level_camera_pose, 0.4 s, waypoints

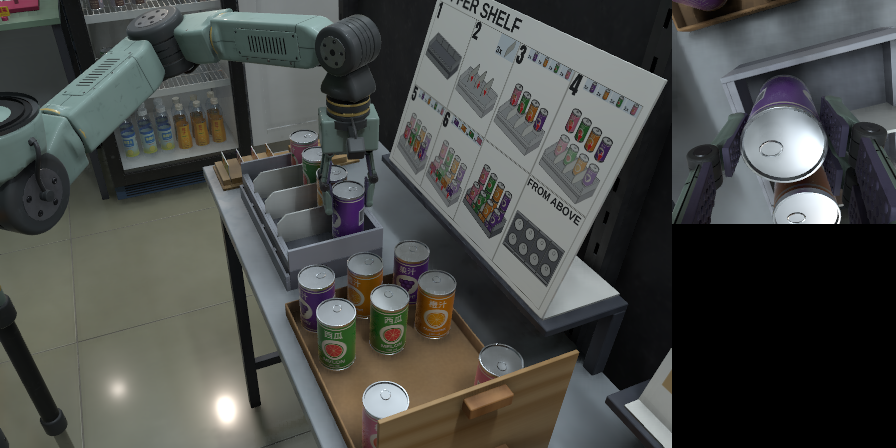R 12 528 797, 0 100 -1, -99 0 -12, 52. Base. Camera 655, -1 59 81, 100 1 0
R503632449500600499401500488052 B500500500

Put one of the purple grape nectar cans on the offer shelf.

R503634449500600499401500488044
